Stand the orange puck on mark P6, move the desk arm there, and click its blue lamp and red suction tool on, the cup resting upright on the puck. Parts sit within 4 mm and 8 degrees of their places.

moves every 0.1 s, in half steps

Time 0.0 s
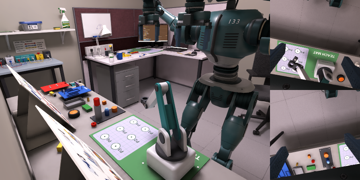C523 R518528494499600500565501424110e533481567 L555530420500600500566500425110e608488369

hold
hold
R499500502498502499500
R498502506498504499500
R497504507496506498500
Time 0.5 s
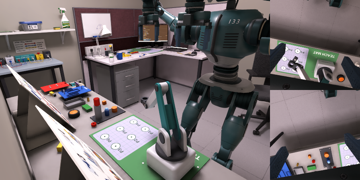C523 R518529494500600499564500423110e533482568 L555530420500600500566500424110e608488369

R494506508494506498500e502522516
R493510510493508495500e503526519
R493512512492510494500e500536520
R495514511490510493500e498546521
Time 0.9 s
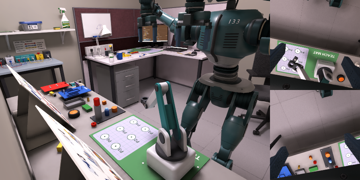C523 R517531497503600493559493420110e533488571 L555530420500600500566500424110e608488369

R497516507490508493500e494550519
R497520503489506491500e489556515
R499524497489506491500e486560512
R501526492491504492500e481562505
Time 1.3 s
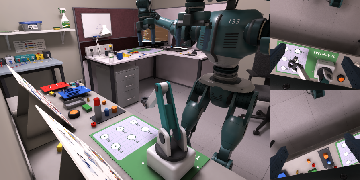C523 R516535497509598485554482418110e531500575 L555530420500600500566500424110e608488369

R502524486491500492500e475558493
R505524478491498490500e469558487
R507524473493496491500e463556480
R510522467496492494500
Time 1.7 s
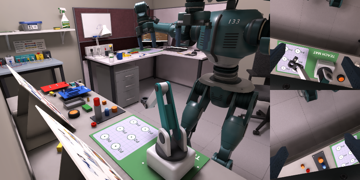C523 R517540492516597479554474420110e525512573 L555530420500600500566500424110e608488369

R512518462499488497500
R515516461501488498500e455534457 Le500500500
R513512460502486501500e456520455
R512508462503486503500e460506452
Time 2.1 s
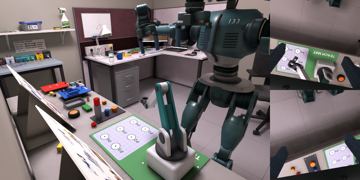C523 R520543484518597482562474426110e516519564 L555530420500600500566500424110e608488369

R514508462507484505500e459500448 Le503498499
R512504466509486508500e464492447 Le501500503
R511500470508486512500e467484449 Le501500503
R509500473510488513500e473480451
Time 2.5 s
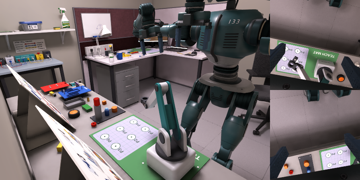C523 R522544477513599489570483431110e508518553 L555530420500600500566500424110e608487369

R505500478510490513500e479474458
R503498482510492513500e482474462
R502498486508492512500e487476470
R502498490508494512500e490474472
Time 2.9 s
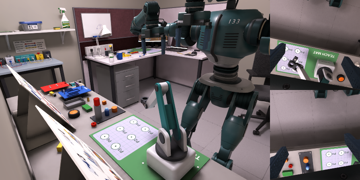C523 R523544473504600497576495435110e504513545 L555530420500600500566500424110e608487369

R501498492507496509500e492480477
R501498494504496506500e496486485
R499498497503498503500
hold
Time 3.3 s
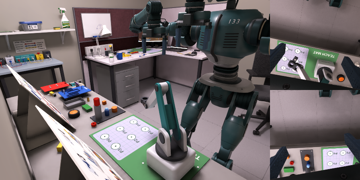C523 R523543472500600500577500436110e503509541 L555530420500600500566500424110e608487369

R500500500
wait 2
B502498500
B507494500
B514488500
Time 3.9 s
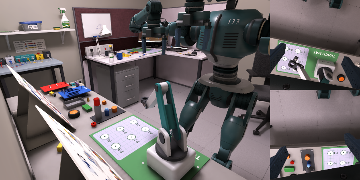C523 R522543472500600500577500436110e501509541 L554530420500600500566500424110e606487369

B522481500
R496502498500500500500 B529474500
B535470500
B539466500
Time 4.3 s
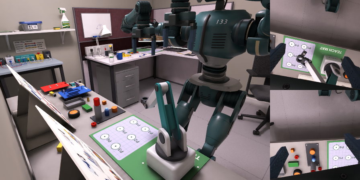C523 R507543472500600500577500436110e486509541 L539530420500600500566500424110e592487369

B540465500
B541464500
B540465500
B537468500
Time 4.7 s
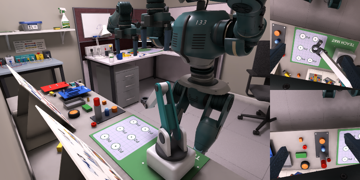C523 R484543472500600500577500436110e464509541 L516530420500600500566500424110e569487369

B533471501
B527476501
B520482500
B513489499
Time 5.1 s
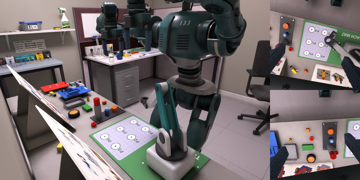C523 R468544472500600500577500436110e448509541 L500530420501600500566500425110e553487369

hold
hold
hold
hold
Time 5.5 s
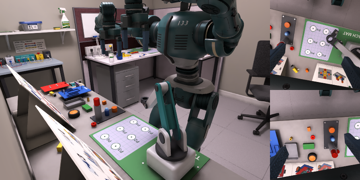C523 R467543472500600500577500436110e447509541 L499530420500600500566500424110e552487369

hold
R501512494500500500460 L503516493500488500460
R502526486500498500460 L509532484500474500460
R501544477500498500460 L509540478500466500460
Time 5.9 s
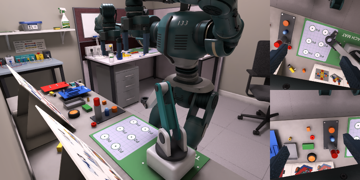C523 R467546471500600500577500436101e446510540 L500533419500600500572500430097e553489368

R499556471500498500460 L508540477500464500460
R501566468500496500460 L509538480500462500467
R502570464500496500467 L510536482500462500500
R503574462500496500500 L508534482500462500500
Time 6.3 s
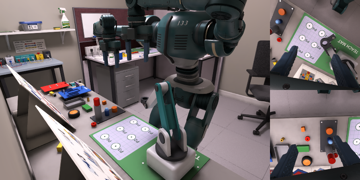C523 R467559464500600501579500438065e444515534 L501541414500600500588500452061e556491364

R501572461498496499500 L508534482500464500500
R501572461498494499500e493524466 L508534482500464500500
R501572463 L507532483500464500500
R502572464500496500500 L507532483500462500500e515504491
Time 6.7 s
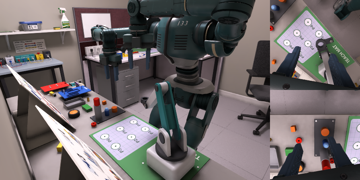C523 R467574456500600500581500441050e442520527 L503548411500600500597500477055e559494362

R502572464500496500500 L507532483500462500500
R502572466497496501500 L508534482499464502500
R501570468497496501500 L510536482500464500500
R500562474500496500500 L511536481500462500500
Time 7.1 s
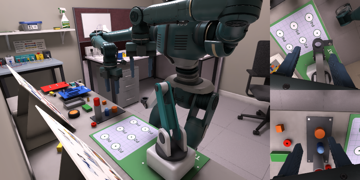C523 R467589449500600500582500443050e442528519 L505555407500600500600500504055e562496360

R501554478 L509538480500462500500
R502536486 L509544478500464500500
R501522492498498499500 L510546476500470500500
R500510496 L509540478499482502500
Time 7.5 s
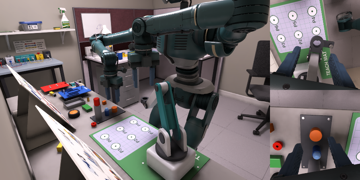C523 R468598446500600500583500444050e442532515 L507564403500600500596500529055e565500357

L507530483500492500500
R500500500 L506518492
L502506496500500500500
L500500500
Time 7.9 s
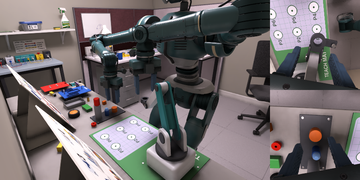C523 R468598446500600500583500445050e442532515 L508569400500600500595500533055e567502356

hold
R500502500
R500520500
R500540500499500502500
R500554500
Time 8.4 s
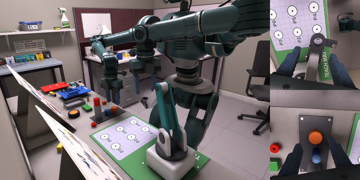C523 R468602446500600500583500445050e442534515 L508568400500600500595500532055e567502356

R500556500
R500546500
R500532500
R502516501
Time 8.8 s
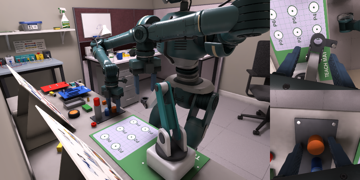C523 R468612446500600500583500445050e443538514 L508568400500600500595500532055e567502356

hold
hold
R500500500500500500467
hold
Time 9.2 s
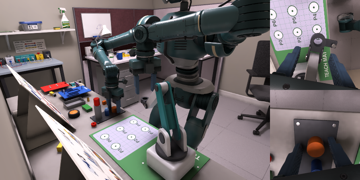C523 R468613446500600500583500445047e444539514 L508568400500600500595500532055e567502356

hold
hold
hold
hold
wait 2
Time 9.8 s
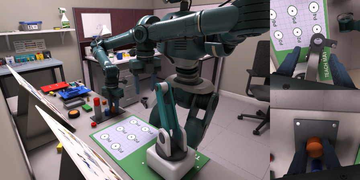C523 R468613446500600500583500445028e444539514 L508568400500600500595500532055e567502356

R498478499
R499456497
R498442490
R499444482
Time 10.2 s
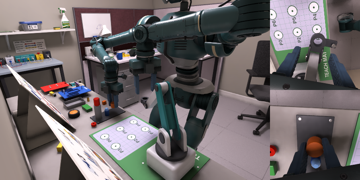C523 R467604445499600500583500445028e443535514 L508568400500600500595500532055e567502356

R497452466e496474468
R496468453
R494482434
R494494419
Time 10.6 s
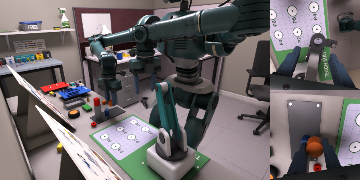C523 R466598433500600500583500445028e443532506 L508569400500600500595500532055e567502356

R491500405
R490502398
R490502391
R490502391
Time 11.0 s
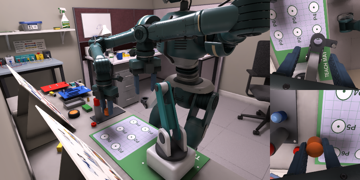C523 R464598412500600501583500445028e447533487 L508568400500600500595500532055e567502356

R490502396
R491502409
R492500431
R495500456
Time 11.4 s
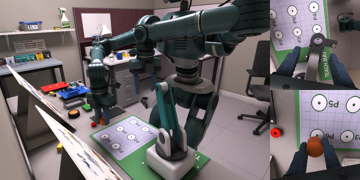C523 R463598395500600500583500445028e456533470 L508568400500600500595500532055e567502356

R496500479
hold
hold
hold
R499524502 L506514492
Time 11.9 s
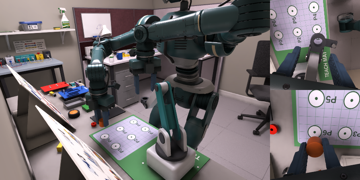C523 R462599394500600500583500445028e458533468 L508569400500600500595500532055e567502356

R499548502 L511528485498500499500
R501564503 L512538483
R502558501500502500500 L507538488
R500542500 L505538493
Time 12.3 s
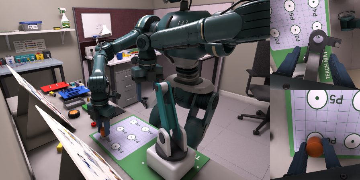C523 R462611394500600500583500444028e460539467 L510576398501600499595500532055e569505355

R500528500 L502536496e496510500
R500514500 L500530500
L500524500
L500514500
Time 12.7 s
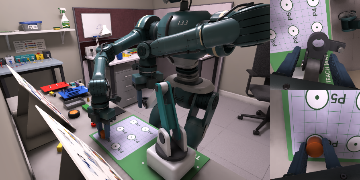C523 R462613394500600500583500444028e461540467 L511582397501600499595500532055e568507355

hold
hold
L500500500500500500466
hold
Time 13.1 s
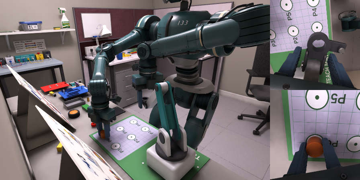C523 R462613394500600500583500444028e461540467 L511582397501600499595500532047e568508354

hold
hold
hold
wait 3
R500502500500500500520
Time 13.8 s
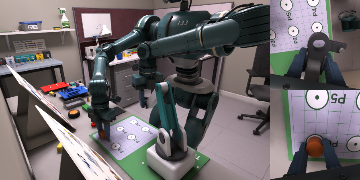C523 R462613394500600500583500444028e461540467 L511582397500600499595500532034e568508354

hold
hold
hold
hold
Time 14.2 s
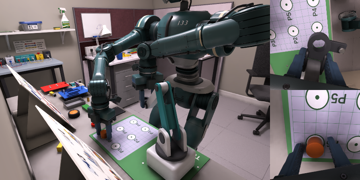C523 R462613394500600500583500444048e461540467 L511582397500600499595500532034e568508354

hold
R500488500
R500466500
R499442502
R498430504
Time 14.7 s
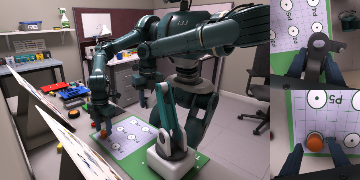C523 R463607394500600500583500444048e459537468 L511582397500600499595500532034e568508354

R494428508 L495502502500498500500
R493432517 L486506503500494500500
R491440527 L475510507500488500500
R487448536 L467514510500486500500
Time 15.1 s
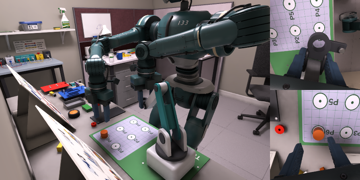C523 R461593397499600500583500444048e454530472 L508583397501600498593500537034e566508355

R483456545501498498500 L459518515502482501500
R479466554 L453520519504480502500
R474474565 L447522516505478504500
R470480579 L440522513505476504500
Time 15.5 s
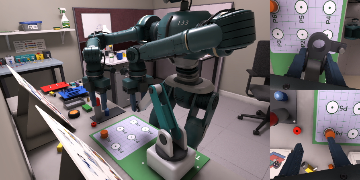C523 R458585408500600500583500445048e448526483 L500586397502600497587500550034e558510358

R467484588 L437522510505474504500
R464486593 L434524506507474505500
R470488579 L433524504505474504500
R478492556 L432524501505476504500
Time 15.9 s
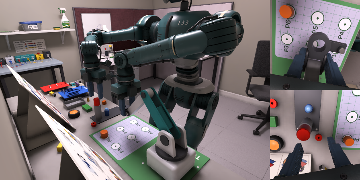C523 R451582426500600499583500445048e442525500 L489590396501600498576500565034e551514362

R487496531 L432522497505476504500
R494500513 L435520494503478503500
L440518494503480503500
R497502501 L444518493503482503500
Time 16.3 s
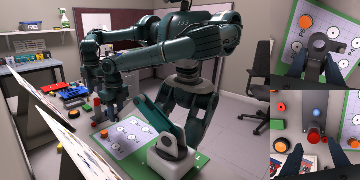C523 R450581430500600500583500445048e442524504 L478594392501600499563500577034e544518367

L450516496503484503500
L457514499503488503500
L466510503503492503500
hold
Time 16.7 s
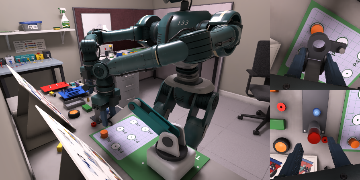C523 R450581430500600500583500445048e442524504 L472596388500600500555500583034e540521370

L484504513501500503500
hold
hold
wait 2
R497504501
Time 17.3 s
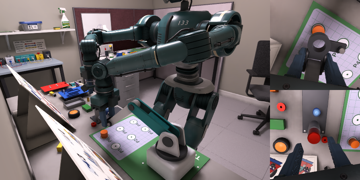C523 R450581430500600500583500445048e442524504 L471596388501600499555500584034e540521371

hold
hold
hold
R497510503
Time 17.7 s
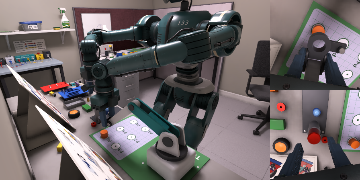C523 R450581430500600500583500445048e442524504 L471596388501600499555500584034e540521371

R497520503 L485504515
R497530503 L482502516
R497534503
R499536502 L484502517
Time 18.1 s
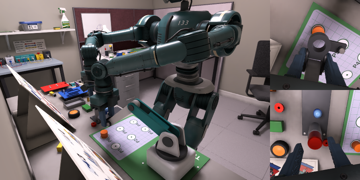C523 R450587430500600500583500445048e442527505 L471596388501600499555500584034e540521371

R497532501 L484502517502502505500
R497526501
R497522501
R498518499 L492502509501502503500
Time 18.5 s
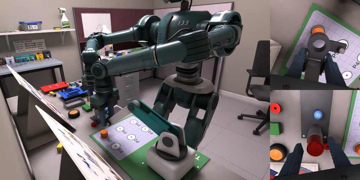C523 R450592430500600500583500445048e442529505 L470596388500600500555500584034e540521371

R497514501 L498500504500502500500
R499508502 L499500502
hold
hold
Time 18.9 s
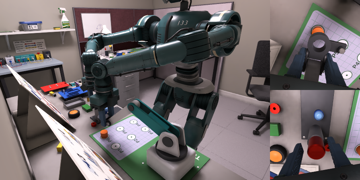C523 R449594431500600500583500445048e442530505 L471596389500600500555500584034e540521371

R500500500500500500468 L499500502498502499522
hold
L499500502500500500500
hold
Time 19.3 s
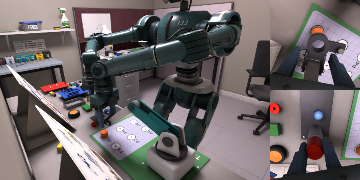C523 R449594431500600500583500445028e442530505 L470596389500600500555500584056e540520371

L500500500500500500500
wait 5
R501498498
hold
hold
hold
